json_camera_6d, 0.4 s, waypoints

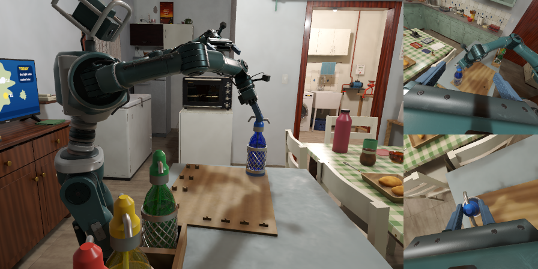R 229 -65 1075, 43 90 11, -22 22 -95, 36. L 110 -372 1229, 29 57 -77, -95 5 -32, 110. Base. Camera 421, 2 -97 -23
{"right": {"position": [0.229, -0.065, 1.075], "rotation": [0.876, -0.383, -0.293, -0.220, 0.222, -0.950], "gripper": 0.036}, "left": {"position": [0.110, -0.372, 1.229], "rotation": [0.143, -0.819, -0.556, -0.946, 0.051, -0.319], "gripper": 0.110}, "base": [0.000, 0.000, 0.000]}

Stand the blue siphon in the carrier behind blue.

{"right": {"position": [0.227, -0.068, 1.079], "rotation": [0.741, -0.665, -0.092, 0.088, 0.232, -0.969], "gripper": 0.036}, "left": {"position": [0.110, -0.372, 1.229], "rotation": [0.144, -0.818, -0.557, -0.946, 0.051, -0.319], "gripper": 0.110}, "base": [0.000, 0.000, 0.000]}
